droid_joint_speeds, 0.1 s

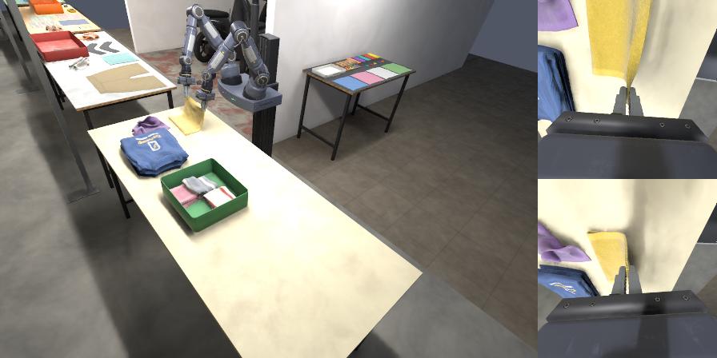R joints -3 32 0 119 0 15 88, 444 -114 141, 24 34 -91, -97 0 -25, 4. L joints -21 36 -6 117 -49 26 -32, 446 111 137, 25 0 -97, -97 0 -25, 4. Torso joints 575. Base. Camera 1264 1683 1045, -52 -56 -64, -77 63 8

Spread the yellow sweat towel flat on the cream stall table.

[0.15, 0.17, 0.05, 0.31, 0.00, -0.52, -0.11, 0.94, -0.51, 0.24, -0.61, 0.34, -0.52, -0.63, 0.75, 1.00, 0.000, 0.000, 0.000, 0.00]
